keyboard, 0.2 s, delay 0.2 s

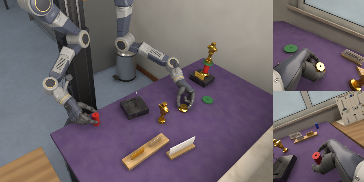R -156 725 660, 80 57 16, 20 0 -98, 32, tips 15 14 124, 15 79 125, 6 44 75, -10 40 66, -22 39 60. L 277 752 779, -26 58 -78, -95 0 31, 20, tips 15 -22 125, 15 -70 126, 6 -44 74, -10 -40 66, -21 -39 60. Base. Camera 774, 3 65 76, 100 -5 0

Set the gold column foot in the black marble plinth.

L> x17 thumb -1 -2 0 index 0 1 0 middle 0 0 -2 ring 0 0 -2 little 0 -1 -1
